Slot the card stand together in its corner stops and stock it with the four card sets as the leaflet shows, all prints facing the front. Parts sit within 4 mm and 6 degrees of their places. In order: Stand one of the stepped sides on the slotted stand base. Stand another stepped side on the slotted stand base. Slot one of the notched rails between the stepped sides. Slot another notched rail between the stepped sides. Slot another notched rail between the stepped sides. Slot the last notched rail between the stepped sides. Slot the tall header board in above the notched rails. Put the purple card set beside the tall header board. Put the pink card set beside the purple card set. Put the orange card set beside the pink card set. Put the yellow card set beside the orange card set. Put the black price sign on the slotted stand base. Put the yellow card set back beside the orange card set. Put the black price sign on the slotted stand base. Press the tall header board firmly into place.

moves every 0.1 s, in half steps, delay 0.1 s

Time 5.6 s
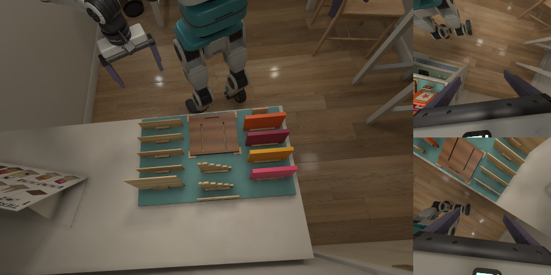C568 R433660371500600500411500455128e374605416 L610655429500600500589500545128e618599502

hold
B504500495
B516500483
B531499468
R500504496 L501502491 B544498454
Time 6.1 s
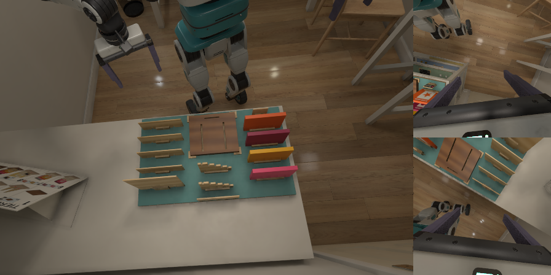C568 R431659369500600500409500458128e374605416 L610655421500600499591500542128e620599497

B553497443
B557497438
R498500499 B557497438
B553497443
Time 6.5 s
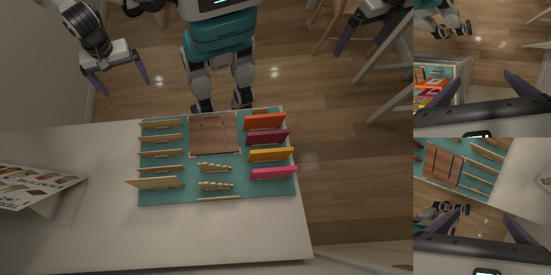C568 R420660359500600500403500474128e372606415 L606655379500600500597500526128e628599456

B544498452
B532499465
B517499481
L501500505
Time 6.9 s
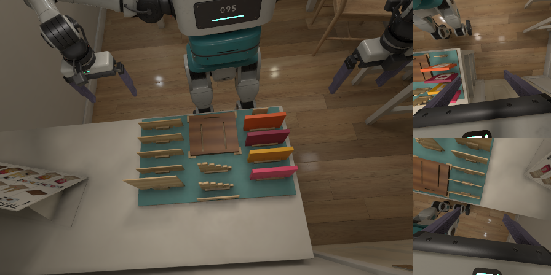C568 R411660352500600500401500487128e371606415 L597655347500600501599500513128e630599417

R501498503 L501498505
hold
hold
L501502498
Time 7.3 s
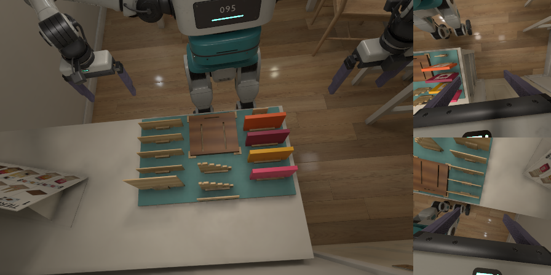C568 R411660353500600500401500488128e370605415 L597655348500600500599500513128e629599415

hold
hold
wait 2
R501500498500502500500
R500502496499506497500
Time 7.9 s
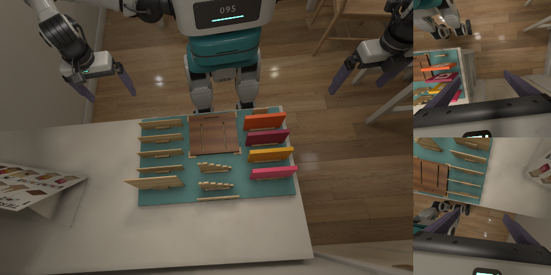C568 R411660352500600500401500488128e370605415 L598655348500600500599500512128e630599415

R501504491498510492500
R502508485495516488500
R502512480495522485500e488542497
R506514474497528482500e485552494
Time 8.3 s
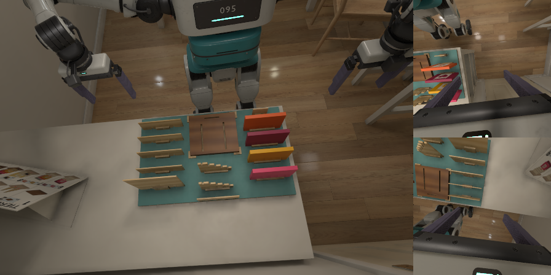C568 R411661351505600498400505495128e369608415 L598655348500600500599500512128e630599415

R510516467497532477500e488556488
R518518462498534476500e490560485
R525520457500536472500e493566477
R534522450503536471500e499572467
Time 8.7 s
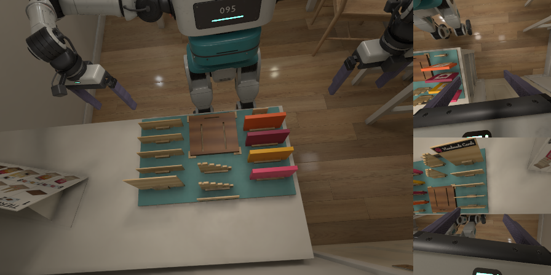C568 R413664344521598493404522518128e367621412 L598655348500600500599500513128e630599415

R548522442505536468500e504574454
R560520438509536468500e512572444
R575514435513532470500e521564431
R589510434515530474500e531556423
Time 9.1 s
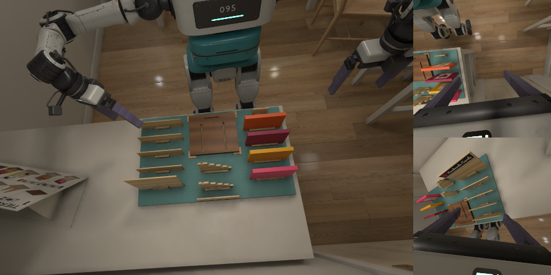C568 R423669332541591489420541544128e368637402 L597655348500600500599500513128e630599415

R602506437519526476500e541542415
R614502444524522479500e548524410
R620498454527518486500e557510406
R620496466530516492500e565498408
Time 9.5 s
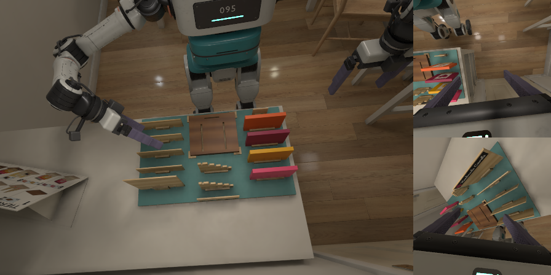C568 R445671318554584494439545565128e377646383 L597655348500600500599500513128e630599415

R617496478531514499500e569480413
R609496487530512508500e572464420
R599494493529512514500e575452428
R585494494525514521500e577438436
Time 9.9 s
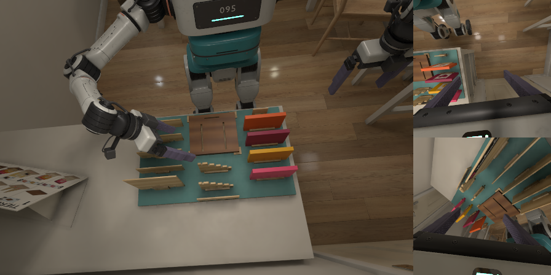C568 R471670313554584508446527580128e393642363 L597655348500600500599500513128e630599415

R570492495520516525500e574432448 Le500502500
R557490494515520530500e574430460
R544488491509522533500e573428471
R531484486502524532500e567426481
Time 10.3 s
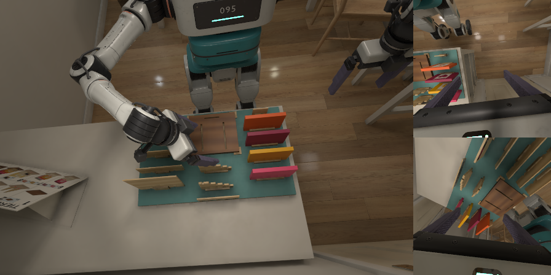C568 R487668312539591517454503589128e410628351 L598655348500600500599500513128e630599415

R521480484498524531500e561430491
R513478482495524529500e558434497
R508476479492524525500e552440502
R503474479491524523500e543446509
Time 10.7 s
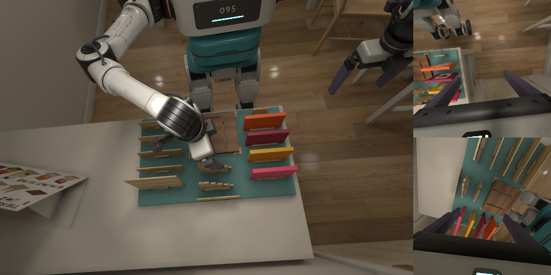C568 R492664308518598512472494596128e424613349 L598655348500600500599500512128e629599415

R499474481491522520500e539454509
R497474485491518516500e532462509
R496480486491514511500e523472509
R497484489493510508500e517480507
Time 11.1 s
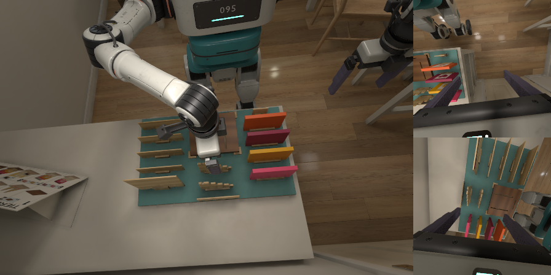C568 R493658304504600503489497599128e433602351 L598655348500600500599500512128e630599415

R499490495497504505500e511488504
hold
hold
hold
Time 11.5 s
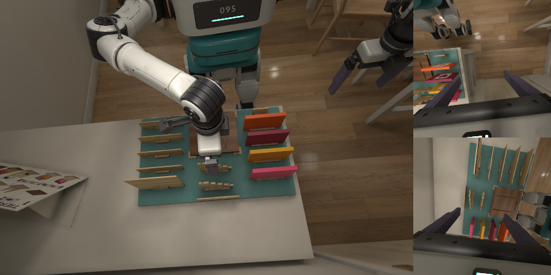C568 R492656303500600500493500600128e436599352 L598655348500600500599500512128e630599415

R500490500500502500460
R500488500500502500460
R499518502498500499460
R499558502498500499460
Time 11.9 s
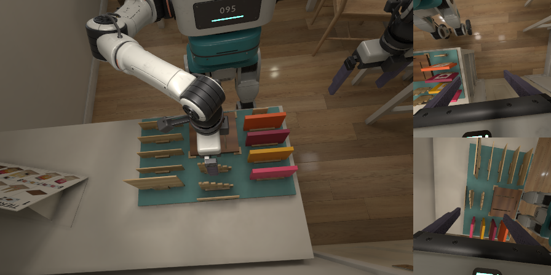C568 R492655303500600500494500600120e436599352 L598655348500600500599500512128e630599415

R498590499500500500460
R501606498500500500460
R500608500500500500460
R500602500
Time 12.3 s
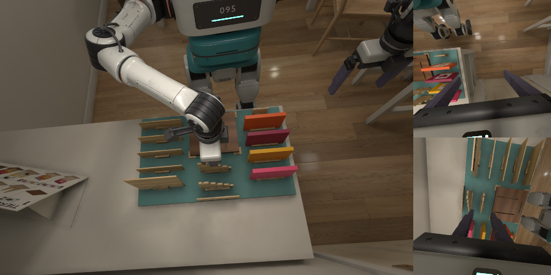C568 R492672303500600500494500600041e432606349 L598655348500600500599500512128e630599415

R500582500
R500558500
R500532500e502508497
R500514500
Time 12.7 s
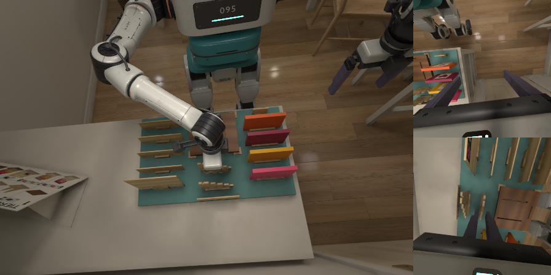C568 R492690303500600500494500600020e431614347 L598655348500600500599500513128e630599415

hold
R500500500
hold
hold
R500516500
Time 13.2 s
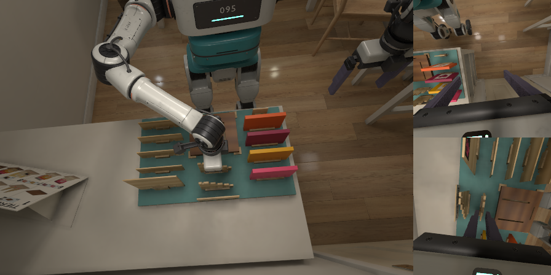C568 R492692303500600500494500600020e431614347 L598655348500600500599500512128e630599415

R500534500
R500550500
R501554498500498500500
R500546500
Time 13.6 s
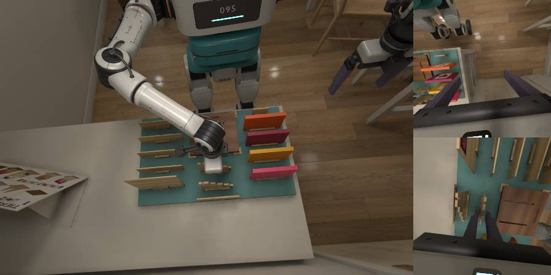C568 R492700303500600500494500600020e432617346 L598655348500600500599500512128e630599415

R500532500
R500516500500500500500
hold
R500500500
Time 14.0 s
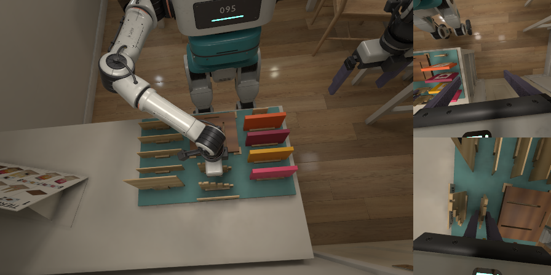C568 R492706303500600500493500600020e432621345 L598655348500600500599500513128e630599415

R500500500500500500480
R500500500
hold
hold
hold
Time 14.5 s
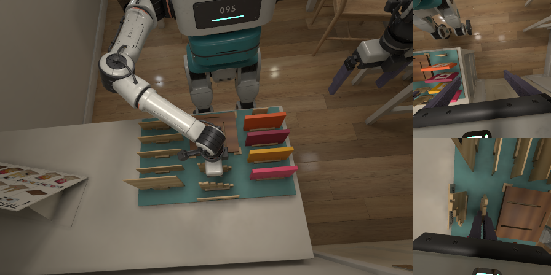C568 R492706303500600500493500600006e432621345 L598655348500600500599500513128e630599415

hold
R500478500
R502456501500498500500
R503432506500492500500
R503424515500482500500
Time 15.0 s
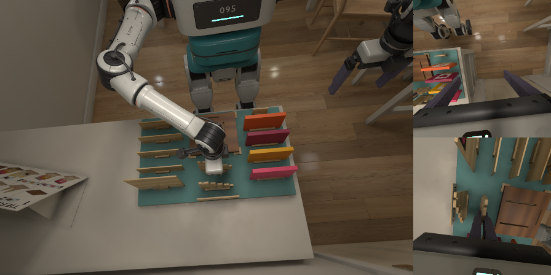C568 R492700303500600500492500600006e432619346 L598655348500600500599500513128e630599415

R505434526500464500500
R510456538502450501500
R513474545502440501500e492482507
R513486549502436501500e492484507
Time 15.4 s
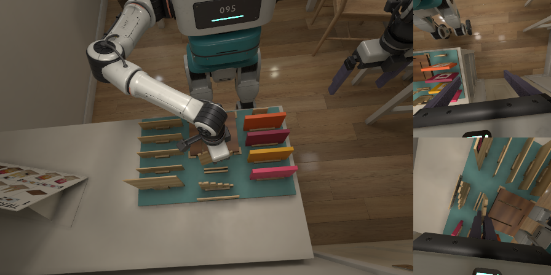C568 R494687310500600500462500593006e429613348 L597655348500600500599500512128e630599415

R513496549500436500500
R513502549500436500500
R515508550502434501500
R514512552502434501500
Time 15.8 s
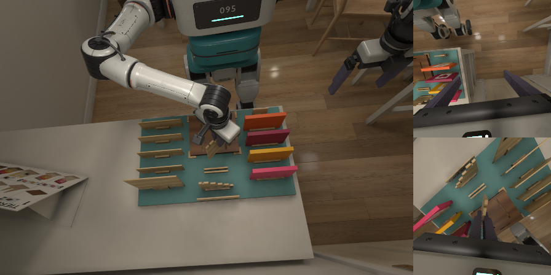C568 R497686321500600499423500564006e427611349 L597655348500600500599500512128e630599415

R514512552500434500500
R513514549500436500500
R512518547502440501500
R511522541502446501500
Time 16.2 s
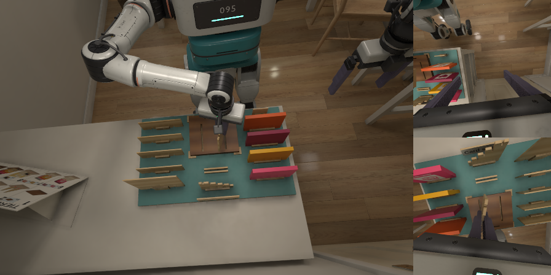C568 R500689332500600500402500519006e427613348 L597655348500600500599500512128e630599415

R509528528501462498500
R504530516501478498500
R500518507500490500500e503502499
hold
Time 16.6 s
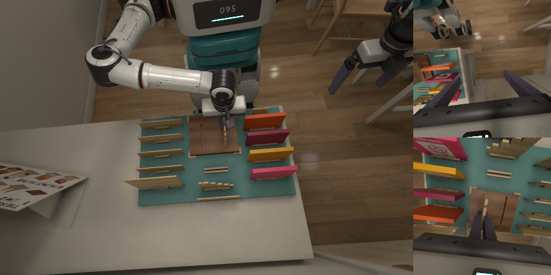C568 R501695337500600500400500494006e427616347 L597655348500600500599500512128e630599415

hold
R500500500
hold
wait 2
R500510500
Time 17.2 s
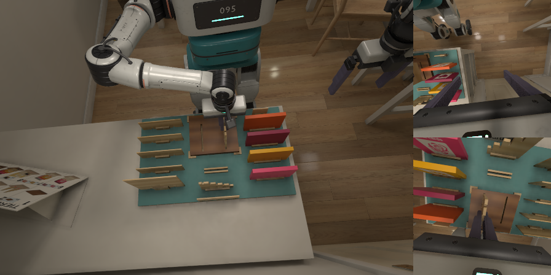C568 R501695337500600500400500493006e427616347 L598655348500600500599500513128e630599415

R500522500
R501526498
R501522498
R500516500
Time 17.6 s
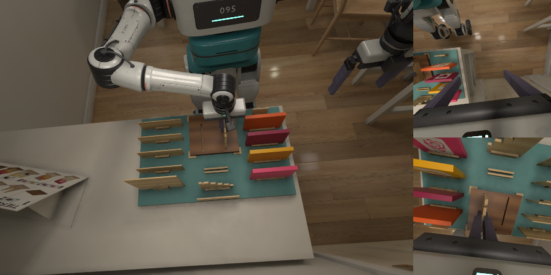C568 R501700337500600500400500493006e428618347 L598655348500600500599500512128e630599415

R500510500
R500508500
R500508500
R500506500
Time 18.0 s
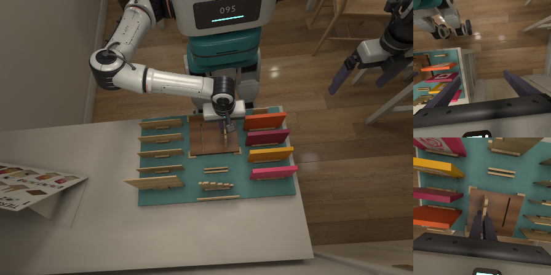C568 R501702337500600500400500493006e428619347 L597655348500600500599500512128e630599415

hold
hold
hold
R500508500
R500512500
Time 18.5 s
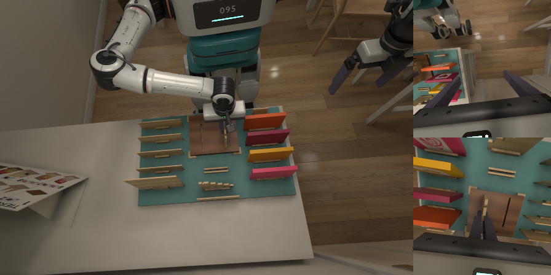C568 R501702337500600500400500493006e428619346 L597655348500600500599500512128e630599415

R500516500
R500518500
R500520500
R500520500
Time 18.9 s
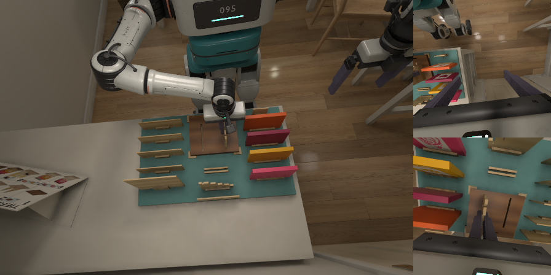C568 R501704337500600500400500493006e428620346 L597655348500600500599500512128e630599415

R500516500
hold
R500512500
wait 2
R500506500
R500502500500500500510
R500500500500500500509
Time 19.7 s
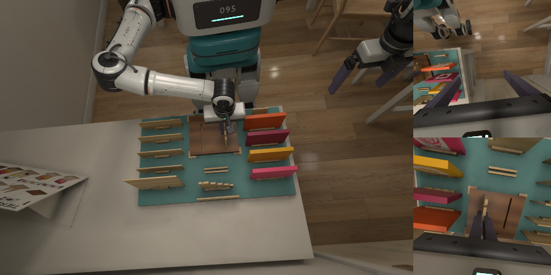C568 R501705337500600500400500493006e428621346 L598655348500600500599500513128e630599415

hold
hold
hold
hold
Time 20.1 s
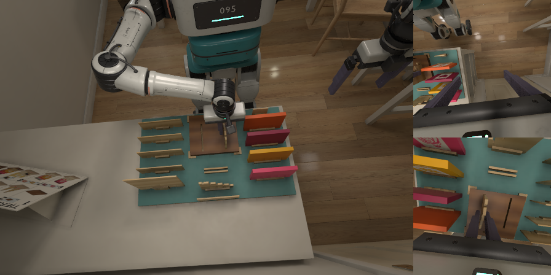C568 R501705337500600500400500493015e428621346 L598655348500600500599500513128e630599415

R500496500
R500476500
R500452500
R499424497
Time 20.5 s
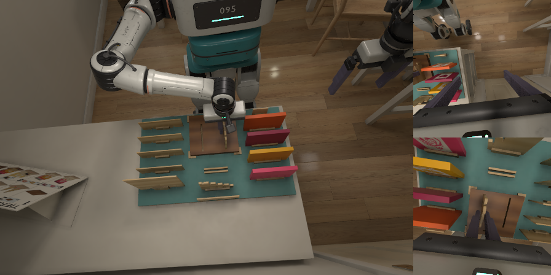C568 R501701337500600500400500494015e428620346 L598655348500600500599500512128e630599415

R500406493500504500500e496452511
R496410479502520501500e497454512
R493428461502536501500e501466510
R491458444500550500500e504482505
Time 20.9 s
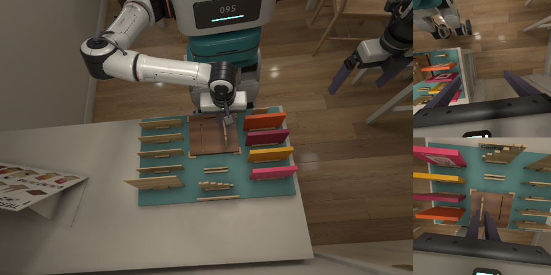C568 R500683334500600500400500504015e427611349 L598655348500600500599500512128e630599415

R490486429500562500503e509494501
R487504423500568500500
R486512420500570500500
R485514422500570500500
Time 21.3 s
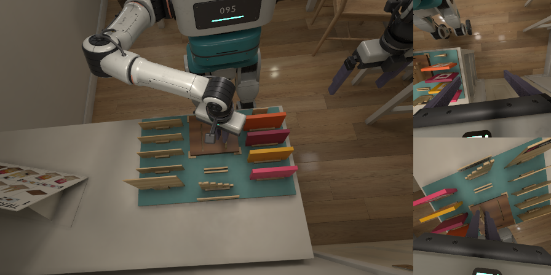C568 R498680318500600501413500549015e429609349 L598655348500600500599500513128e630600415

R487514423498570499500
R488518421497570501500
R488520421499570502500
R487522423499568502500
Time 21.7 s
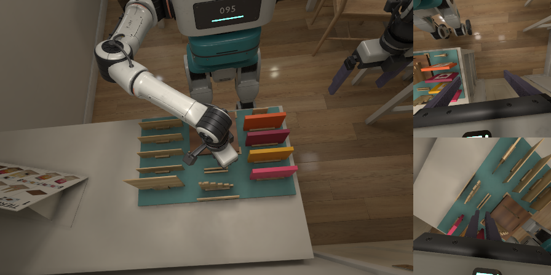C568 R495683301500600501450499587018e435612347 L597655348500600500599500513128e630599415

R487526427497564501503
R490532446497548501500
R495532465498530499500
R498524483498514499500
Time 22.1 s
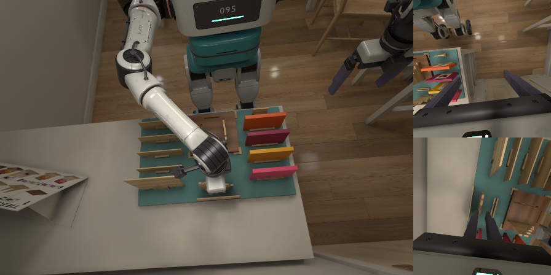C568 R493689288500600501490499599021e445618345 L598655348500600500599500512128e629599415

R500512493
R501504498
hold
hold
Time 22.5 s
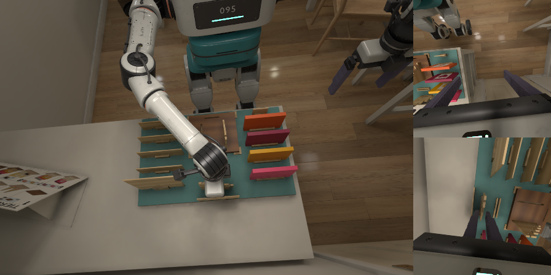C568 R493692286500600501494499600021e446621345 L598655348500600500599500512128e629599415

hold
R500516500
R500534500
R500550500
R500556500497500501500
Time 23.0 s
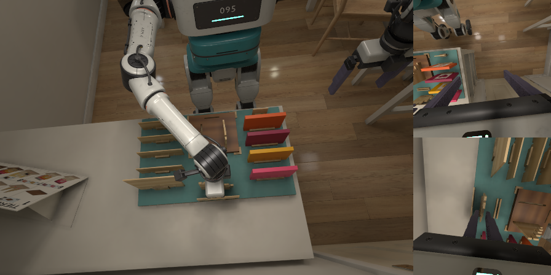C568 R493695286500600501494499600021e446622345 L598655348500600500599500513128e630599415

R500548500
R499534502
R500516500
hold
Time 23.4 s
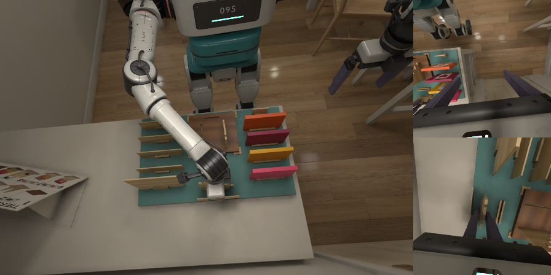C568 R493705287500600499494501600021e446627344 L598655348500600500599500512128e630599415

hold
R502500501500498500479
hold
R500500500500500500500
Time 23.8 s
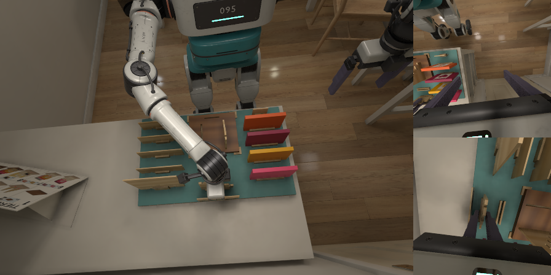C568 R493706286500600499493501600021e446627344 L598655348500600500599500513128e630599415

hold
hold
hold
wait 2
R500478500
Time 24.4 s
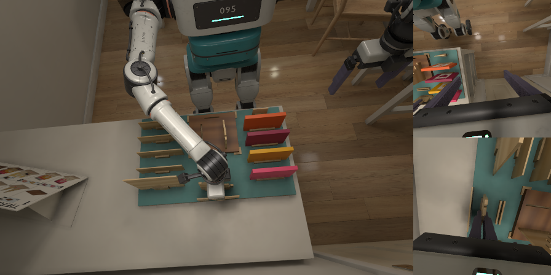C568 R493706287500600500493500600006e446627344 L598655348500600500599500513128e630599415

R500454500e499470502
R498434508500492500500e487456506
R495428520500482500500
R489440538500466500500
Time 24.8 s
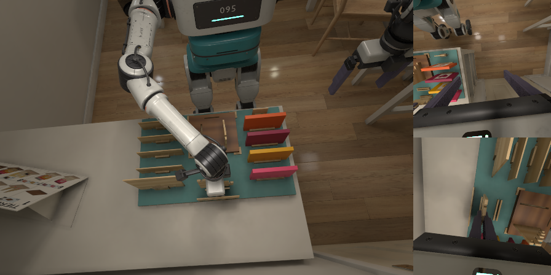C568 R493695288500600499489501599006e444622345 L598655348500600500599500512128e630599415

R485460554502450501500
R481482565502440501500
R479496571503436499500
R478502573503434499500
